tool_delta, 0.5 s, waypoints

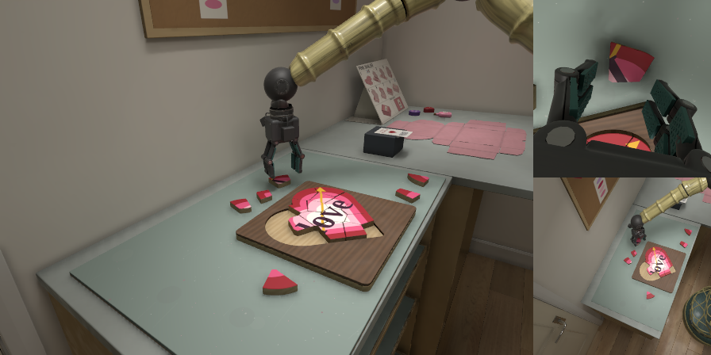R 32 350 864, 1 100 0, 93 -1 35, 70. Camera 417, -2 40 92, 100 4 0

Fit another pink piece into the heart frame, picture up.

R538501512501500520500
